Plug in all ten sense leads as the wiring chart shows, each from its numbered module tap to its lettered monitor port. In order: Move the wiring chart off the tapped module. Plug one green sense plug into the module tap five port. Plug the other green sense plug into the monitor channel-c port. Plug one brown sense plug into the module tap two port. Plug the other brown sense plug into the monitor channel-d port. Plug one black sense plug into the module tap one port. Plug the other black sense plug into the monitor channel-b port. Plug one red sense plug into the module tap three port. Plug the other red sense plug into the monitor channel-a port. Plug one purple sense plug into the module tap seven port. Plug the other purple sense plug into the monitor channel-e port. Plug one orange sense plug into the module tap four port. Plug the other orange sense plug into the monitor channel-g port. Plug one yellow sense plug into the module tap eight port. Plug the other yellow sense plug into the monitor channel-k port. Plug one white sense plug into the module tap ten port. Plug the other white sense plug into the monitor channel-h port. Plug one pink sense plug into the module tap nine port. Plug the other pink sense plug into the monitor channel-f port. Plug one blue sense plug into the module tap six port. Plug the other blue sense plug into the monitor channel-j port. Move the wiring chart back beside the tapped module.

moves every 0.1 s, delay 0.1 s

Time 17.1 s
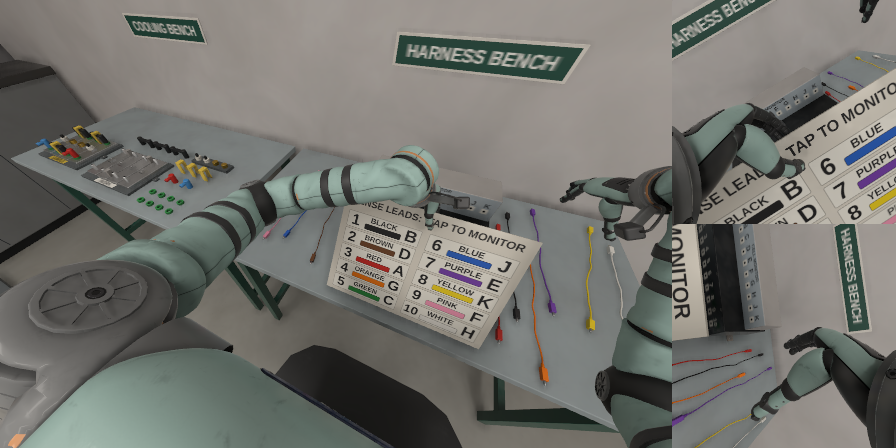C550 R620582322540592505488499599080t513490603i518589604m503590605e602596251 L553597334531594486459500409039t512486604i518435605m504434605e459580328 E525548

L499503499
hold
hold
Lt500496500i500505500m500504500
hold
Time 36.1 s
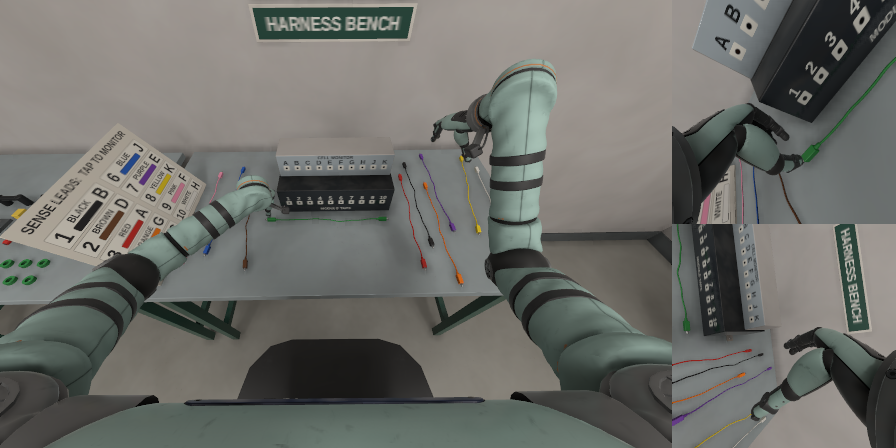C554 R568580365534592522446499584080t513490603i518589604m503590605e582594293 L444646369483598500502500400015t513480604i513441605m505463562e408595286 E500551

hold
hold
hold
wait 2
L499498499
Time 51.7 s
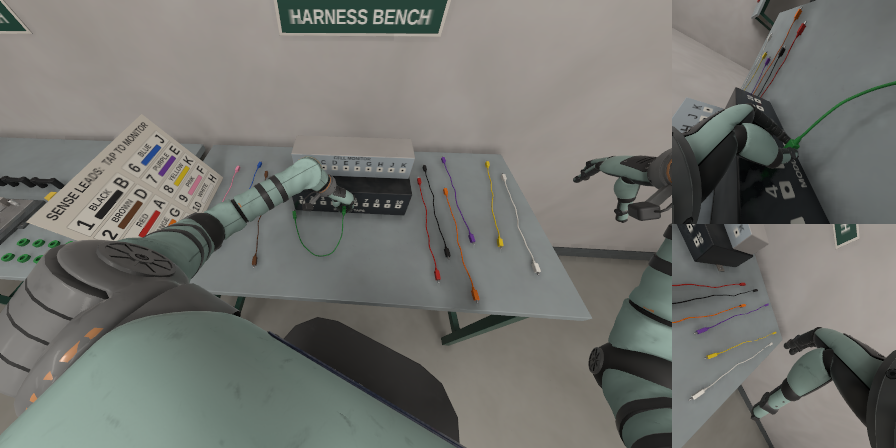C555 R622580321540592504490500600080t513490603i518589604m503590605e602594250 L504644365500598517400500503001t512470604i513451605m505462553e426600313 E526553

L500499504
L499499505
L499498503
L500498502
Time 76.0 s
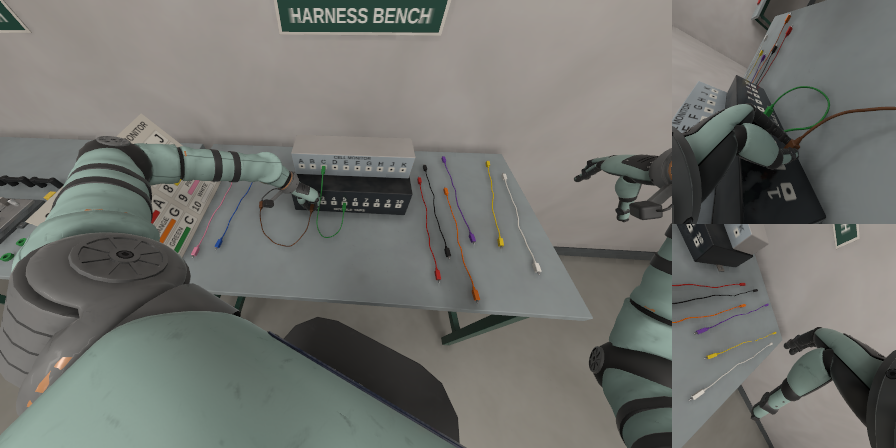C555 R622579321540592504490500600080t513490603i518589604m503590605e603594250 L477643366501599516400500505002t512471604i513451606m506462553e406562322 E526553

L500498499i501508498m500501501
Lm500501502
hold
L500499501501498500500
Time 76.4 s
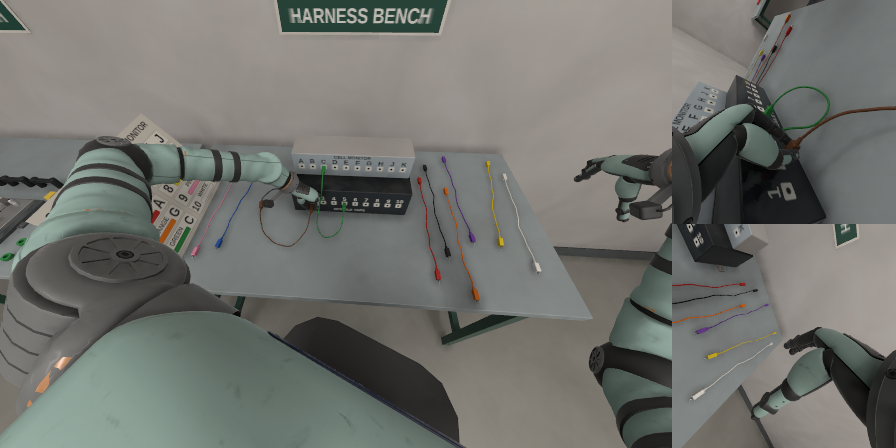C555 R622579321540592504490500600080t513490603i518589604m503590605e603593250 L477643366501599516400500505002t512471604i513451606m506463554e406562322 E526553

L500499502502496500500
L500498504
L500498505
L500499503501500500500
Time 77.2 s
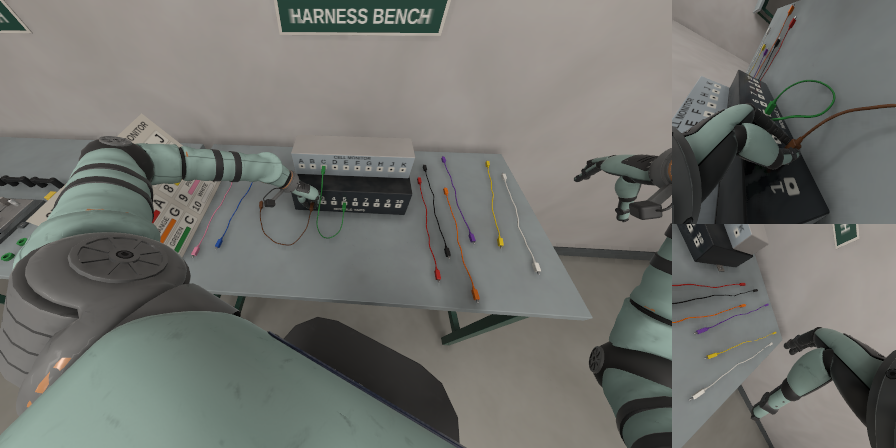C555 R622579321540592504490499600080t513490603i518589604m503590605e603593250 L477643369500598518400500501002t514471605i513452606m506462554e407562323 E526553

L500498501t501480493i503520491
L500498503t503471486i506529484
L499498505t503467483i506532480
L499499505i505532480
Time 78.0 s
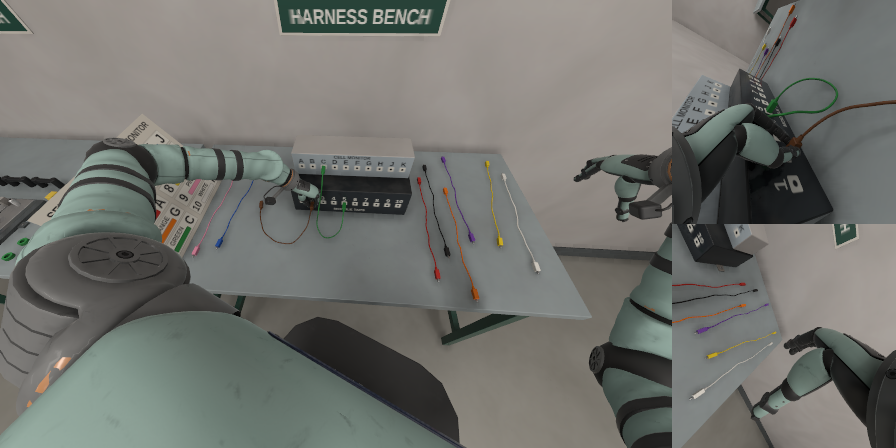C555 R622579321540592505490499600080t513490603i518589604m503590605e602594251 L477643371500598518400500502000t515470604i514452606m506462553e407563324 E526553

L497500507
L498498506
L499497505
L499499505
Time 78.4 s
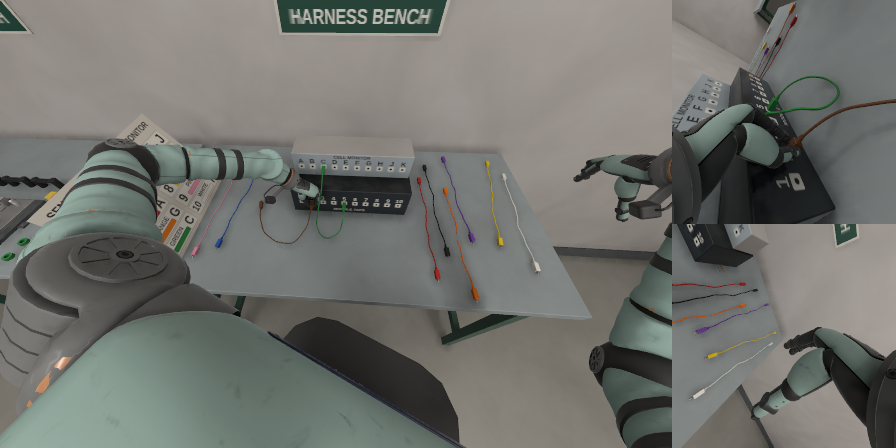C555 R622579321540592504490499600080t513490603i518589604m503590605e602593251 L477643372500598518400500502000t515470604i514452606m506462553e408563324 E526553

L499499505
hold
hold
hold
L499498502t501470485i505530482m500500501
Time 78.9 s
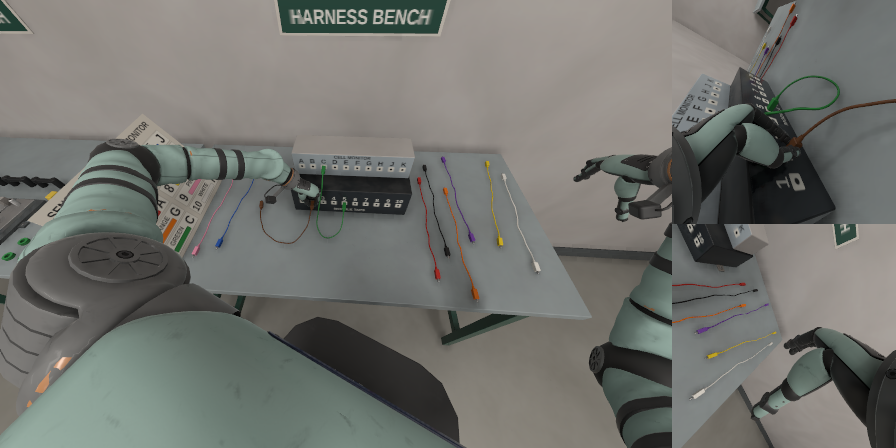C555 R622579321540592504490499600080t513490603i518589604m503590605e603593251 L478643372500598518400500502000t516470604i514452606m506462553e408564324 E526553

L500498499500500500500t499484493i502517492m500500503
L500498499t498502499i499498498m500503506
Lt498510500i498489499m499500506
Lt497510500i493487500m499500505
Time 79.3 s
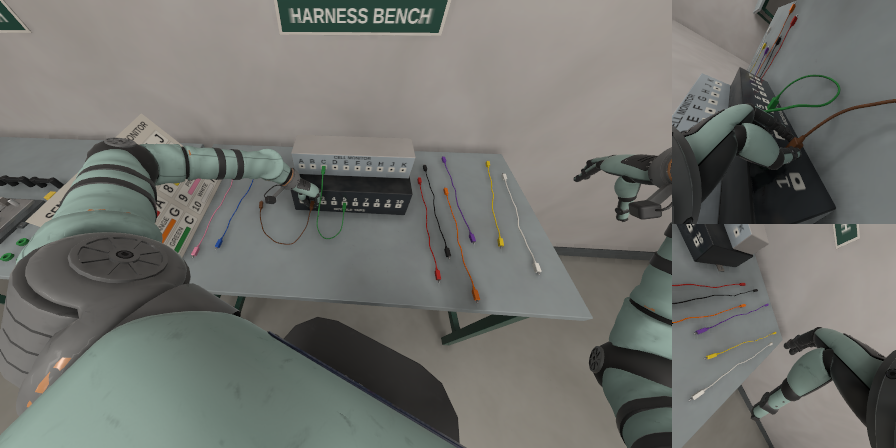C555 R622579321540592504490500600080t513490603i518589604m503590605e603593249 L478643370500598518400500502007t514475604i515447605m505463559e408563322 E526553

L501495497t497509500i495489500m500500505
L500483495t499504500i498496500
L499468494t500501500i499500500m500500502e493476499
L497453496t500499500e489467496
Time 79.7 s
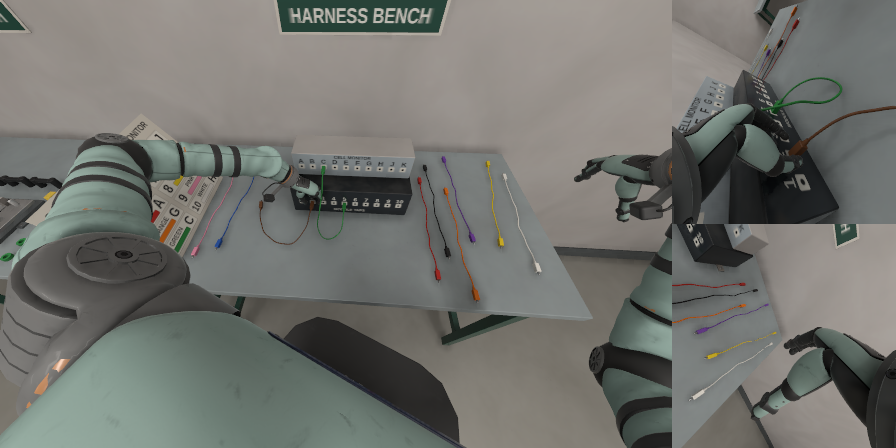C555 R622579321540592504490499600080t513490603i518589604m503590605e603594250 L477636369500598518400500502017t512481604i512440605m505464562e406557322 E526553

L490446501500500500500e488468493
L472460512500500500500i500501500
L455480522501500500500
L449496526
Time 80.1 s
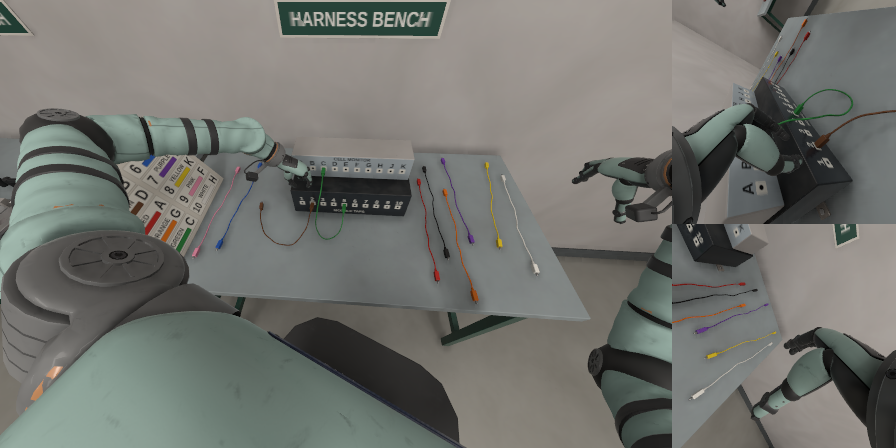C555 R622581321540592504490500600080t513490603i518589604m503590605e602594250 L465621375500598519400500501016t512480604i512441605m505463562e399549318 E526553

L453504525
L470513516
L489518506
L498512500501499501500
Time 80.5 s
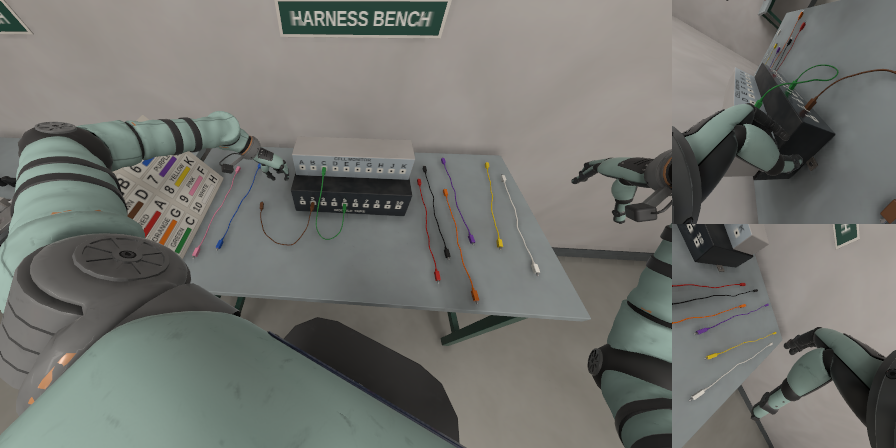C555 R623581321540592504490500600080t513490603i518589604m503590605e603594249 L452626382501598519400501502016t512480604i512441605m505463562e399554317 E526553

L500504498
L500500498501500500500
hold
hold
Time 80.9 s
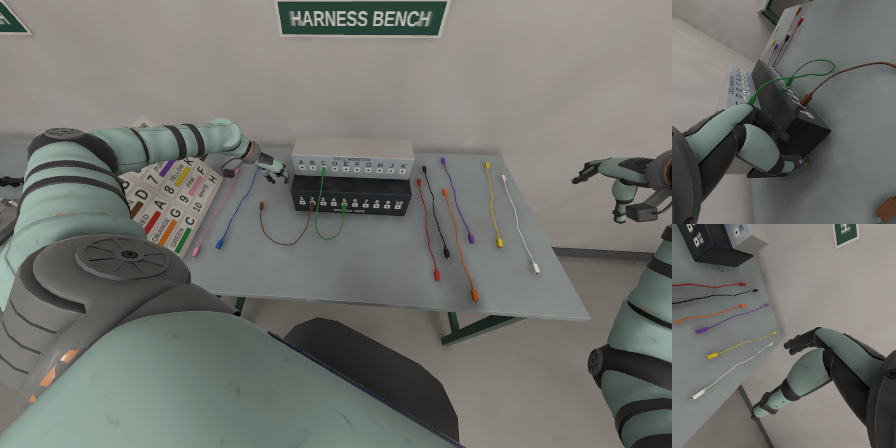C555 R622581321540592504490499600080t513490603i518589604m503590605e603594250 L452628383501598520400500501016t512480604i512441605m505463562e399555317 E526553

hold
L491503498500498500500
L479510496500496500500
L469516495500494500500
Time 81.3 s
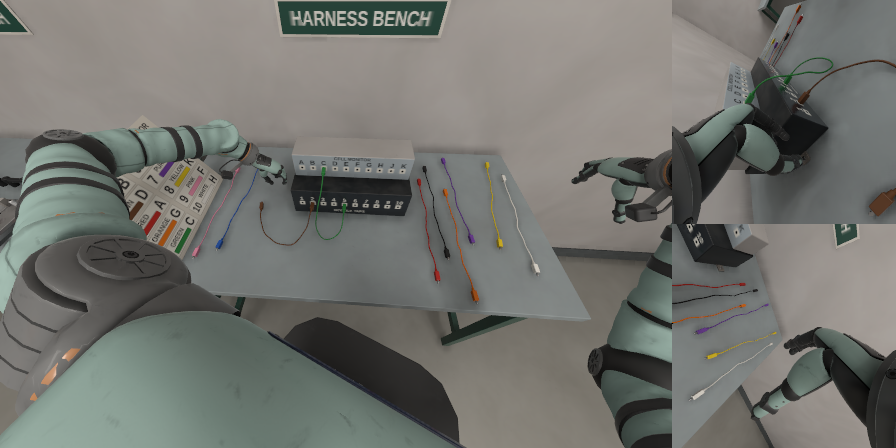C555 R622581321540592504490500600080t513490603i518589604m503590605e602594249 L447630382500598520400500498016t512480604i512441605m505463562e397556315 E526553

L462520494500493501500e488515486
L463523494500493500500e489522485
L468524495500494500500e493525487
L481521497
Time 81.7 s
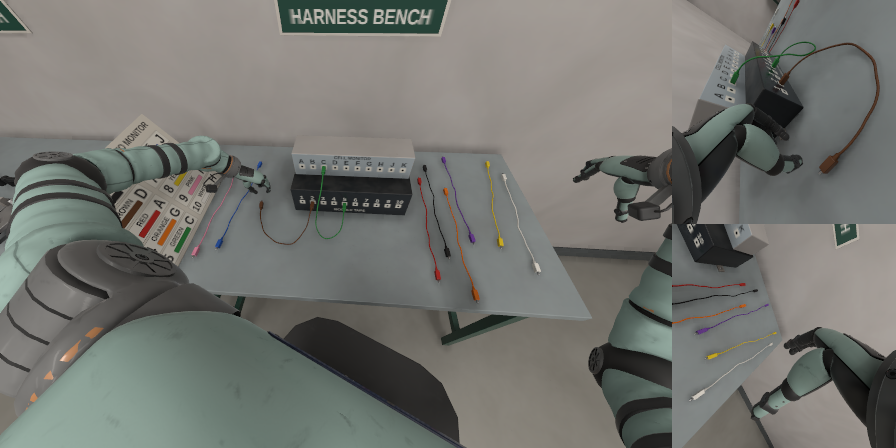C555 R622580321540592504490499600080t513490603i518589604m503590605e603594250 L430642380498598519401500487016t512480604i512441605m505463562e393563309 E526553

L495517498
L501509498
L501502499
hold
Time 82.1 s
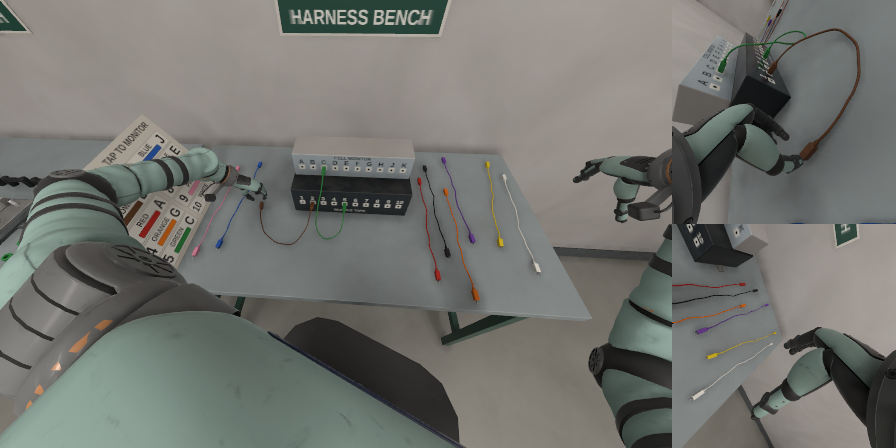C555 R622580321540592504490500600080t513490603i518589604m503590605e603594250 L429646380498598519401500487016t512480604i512441605m505463562e394568309 E526553

L500499498
hold
L501498499
L501499499
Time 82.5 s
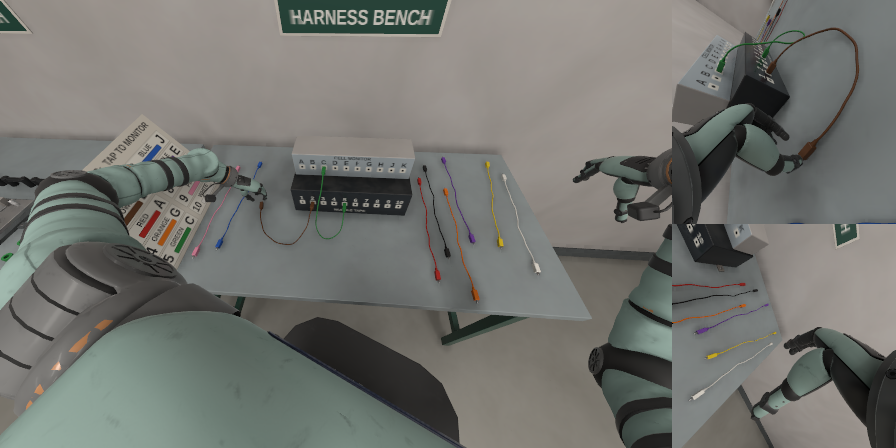C555 R622580321540592504490500600080t513490603i518589604m503590605e603594250 L430646380498598519401500487016t512480604i512441605m505463562e394568309 E526553

L500508498
L500517498500499500500
L500517498e506519499
L500513498e505516498
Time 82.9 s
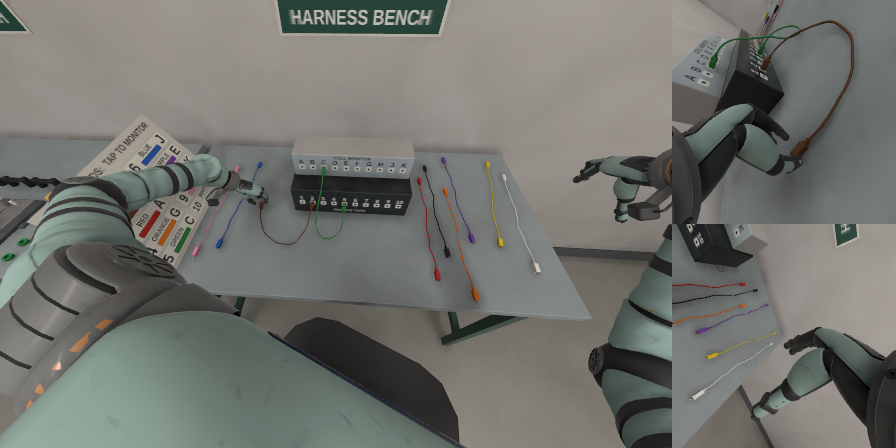C555 R622580321540592504490500600080t513490603i518589604m503590605e603594250 L429652380498598519401500487016t512480604i512441605m505463562e396573309 E526553

L500507498
L500502499
hold
Li500501500
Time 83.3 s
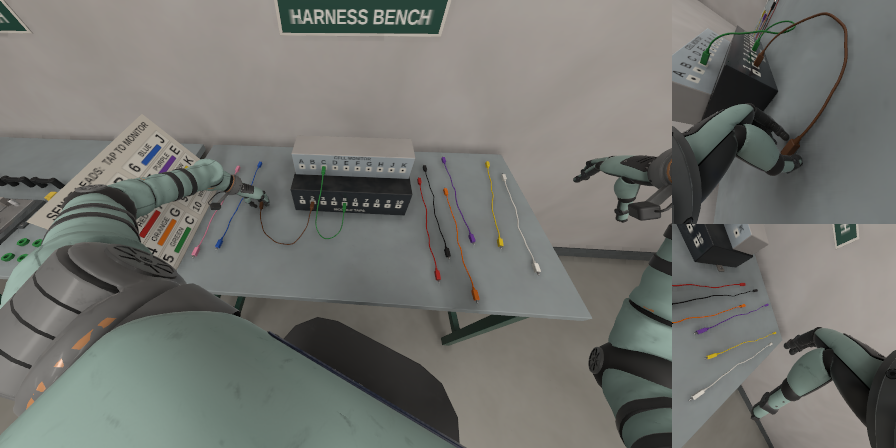C555 R622580321540592504490499600080t513490603i518589604m503590605e603594250 L429654380498598519401500487016t512480604i512441605m505463562e396575309 E526553

hold
hold
L500499499t500496500i500505500
hold
L500499500i500505500
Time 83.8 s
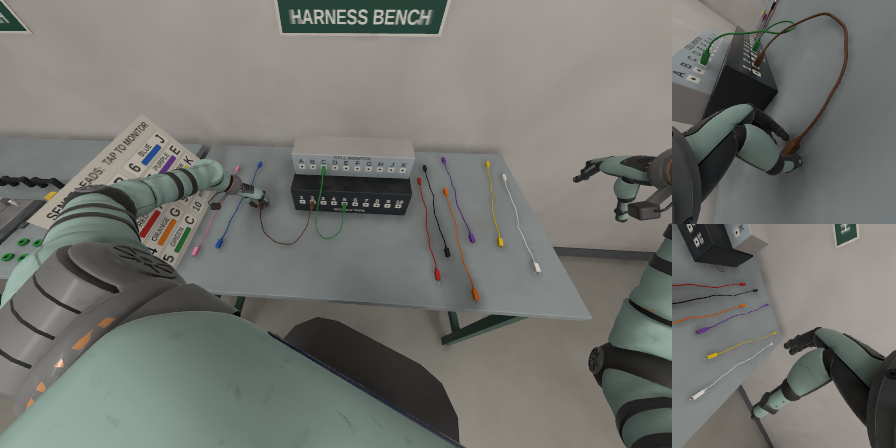C555 R622580321540592504490500600080t513490603i518589604m503590605e603594250 L429654380498598519401500487011t512477604i512443606m505463562e396575309 E526553

Lt500496500i500506500
L500499499i501506500
Lt500497500i501506500
Lt500497500i501507499
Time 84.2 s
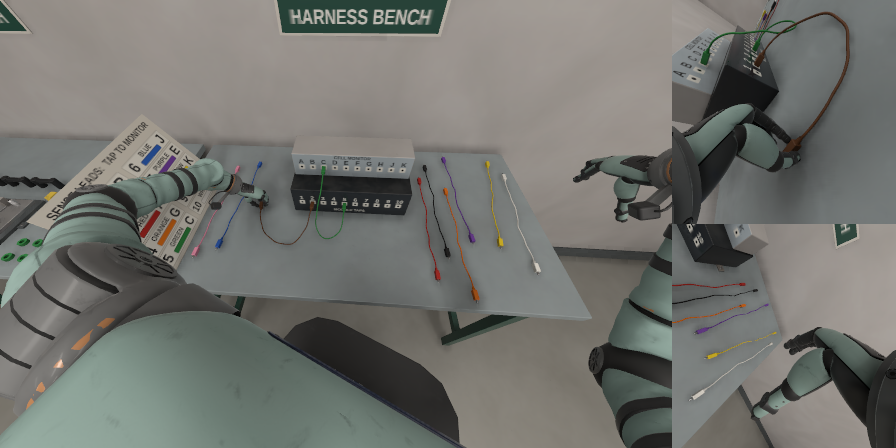C555 R622580321540592504490499600080t513490603i518589604m503590605e603594250 L430654380498598519401500487006t513474604i513448606m505463562e396575309 E526553

L499498498t500496500i501507499
L499490498i501507499
L500481499t500498499i500503499
L501478499t501494498i501506498m500500498
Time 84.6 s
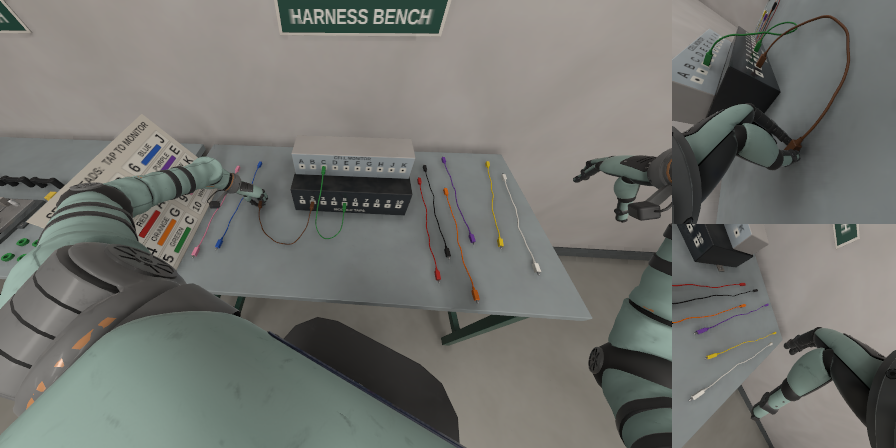C555 R622580321540592504490500600080t513490603i518589604m503590605e603594250 L429651380497598519401500487003t512473605i513452606m505463562e395572308 E526553

L501480499t501492497i501507497m500500497
L501488498t501491497i501508497
L501495498m500500497
Lt501492498
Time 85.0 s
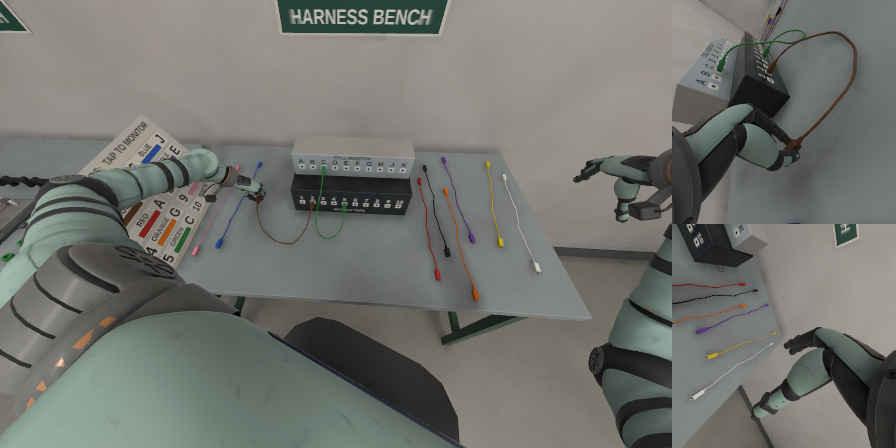C555 R622580321540592504490500600080t513490603i518589604m503590605e603594250 L430646380497598519401500487002t513472604i513452605m505463559e393569308 E526553

Lm500500497
L500495499t501490498i502509497
L501482499t501487496i502512496m500500497
L502466499500501500500i502513495
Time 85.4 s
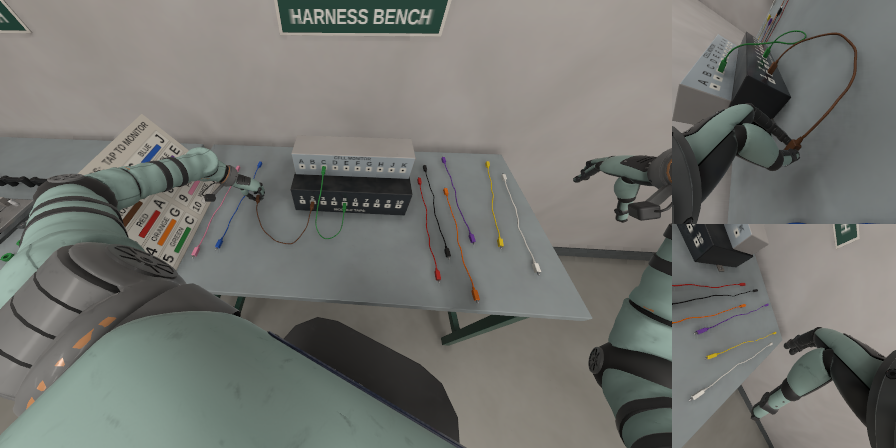C555 R622580321540592504490500600080t513490603i518589604m503590605e603594250 L430643380497598519401500486002t513472604i514452605m505463557e392567307 E526553

L504451498500502500500t501487496m500500498
L507441498500503500500m500500498
L518440498500504499500m500500498e498464502
L531446498500504499500e503474506
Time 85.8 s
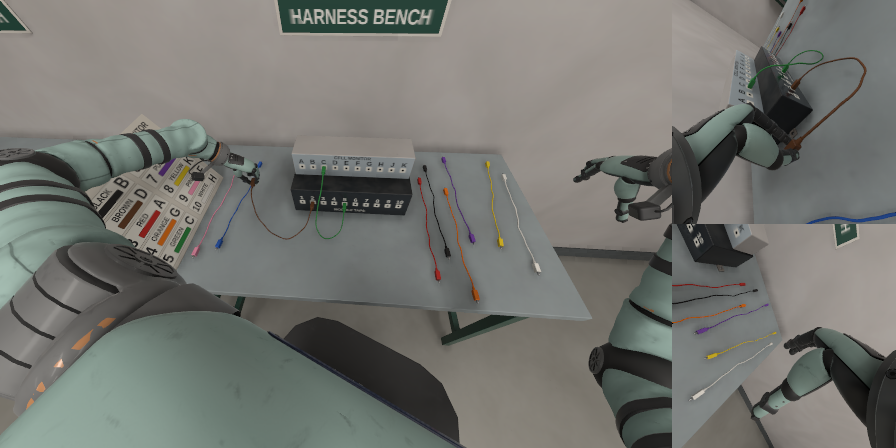C555 R623580321540592504490500600080t513490603i518589604m503590605e603594250 L436616380499598520400500491002t512472604i513452605m505463554e390552307 E526553

L547464497499504500500e509489511
L559482497499504500500e515505518
L564491497500503499500e519513521
L566497496500503499500e524515524
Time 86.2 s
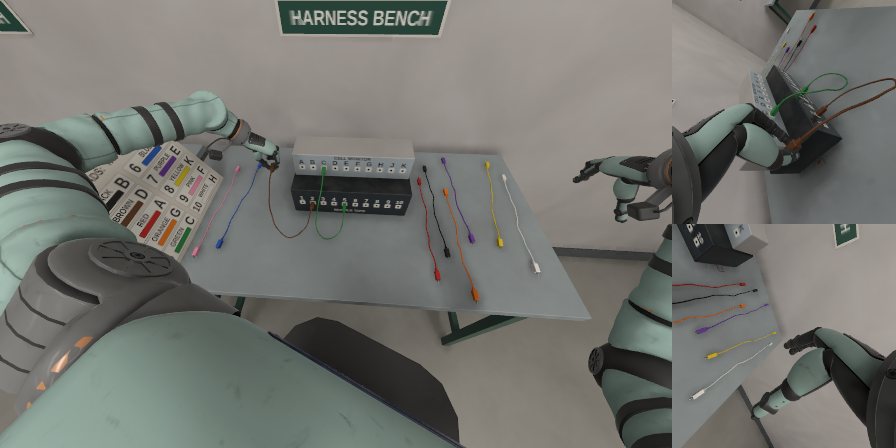C555 R622580321540592504490500600080t513490603i518589604m503590605e603594250 L458609379499598519400500496002t512472604i513452605m505463553e395551313 E526553

L566498496500503500500e529516525
L564503495500503500500e533518525
L559507495501503499500t502486495m500499499e534516523
L552510497501502499500e534517519
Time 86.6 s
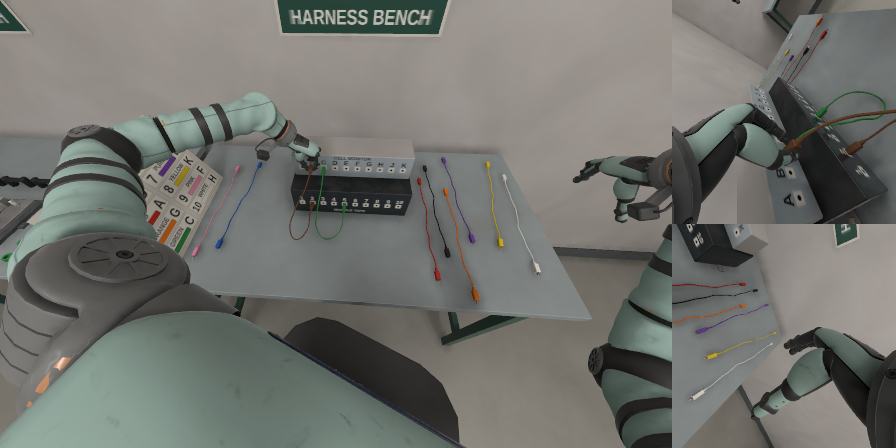C555 R622580321540592504490500600080t513490603i518589604m503590605e603594250 L486612378500598519400500501002t512472604i513452605m505463553e409558324 E526553

L536512501500502500500
L519512505
L508512507
L502510507
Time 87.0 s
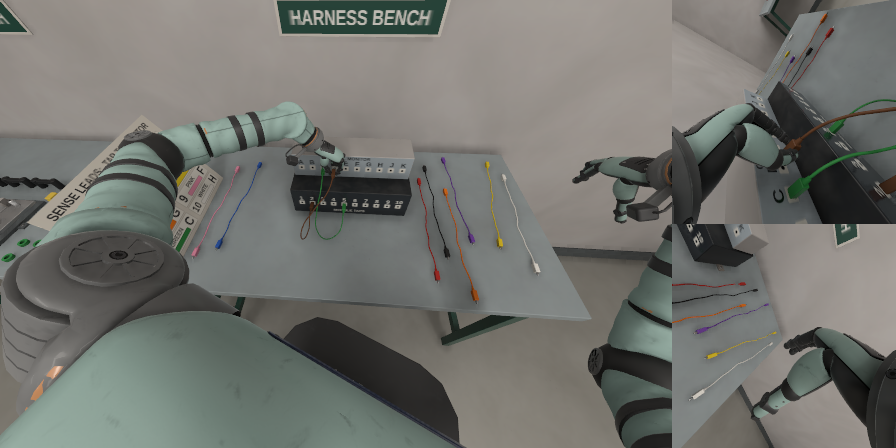C555 R622580321540592504490500600080t513490603i518589604m503590605e602594249 L497618380500598518400500502002t512471604i513452605m505462553e418564329 E526553

L499506505
L499502502
hold
hold
